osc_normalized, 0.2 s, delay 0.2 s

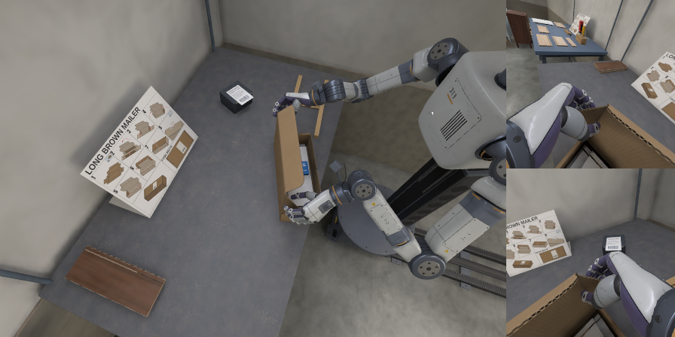R 630 -167 192, 61 44 -66, 58 -82 -2, 29, tips 15 25 125, 21 68 126, 4 69 125, -13 68 121, -27 72 109. L 627 200 192, 62 -43 -66, -55 -83 2, 28, tips 15 -25 124, 21 -68 125, 4 -68 125, -13 -68 122, -27 -72 109. Base. Camera 757 527 982, -1 -50 -86, -100 4 0

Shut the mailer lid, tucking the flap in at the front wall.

[0.000, 0.000, 0.000, 0.000, 0.000, 0.000, 0.40, 0.000, 0.000, 0.000, 0.000, 0.000, 0.000, 0.000, 0.000, 0.000, 0.000, 0.000, 0.000, 0.000, 0.000, 0.000, 0.002, 0.003, 0.000, 0.002, 0.007, -0.005, 0.40, 0.000, 0.000, 0.000, 0.000, 0.000, 0.000, 0.000, 0.000, 0.000, 0.000, 0.000, 0.000, 0.000, 0.000, 0.000, 0.000, 0.000, 0.000]
